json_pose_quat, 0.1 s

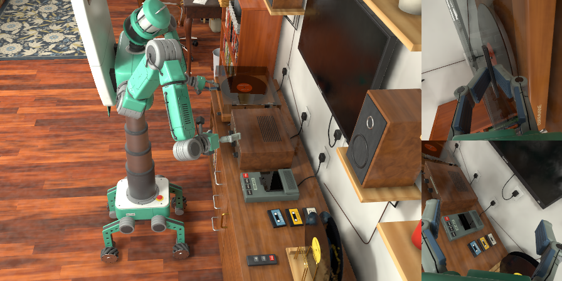R 387 -510 551, 70 67 -26, 71 -60 37, 116. L 473 450 120, 96 0 -28, -28 0 -96, 7. Base. Camera 184 -1686 1555, 9 75 -66, 100 -9 4
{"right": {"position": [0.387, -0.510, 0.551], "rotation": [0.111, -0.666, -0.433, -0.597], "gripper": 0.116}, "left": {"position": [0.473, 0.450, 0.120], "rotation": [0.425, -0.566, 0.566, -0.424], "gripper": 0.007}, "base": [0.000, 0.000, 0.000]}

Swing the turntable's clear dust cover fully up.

{"right": {"position": [0.386, -0.511, 0.551]}, "left": {"position": [0.485, 0.451, 0.167], "rotation": [0.404, -0.581, 0.579, -0.405], "gripper": 0.000}}
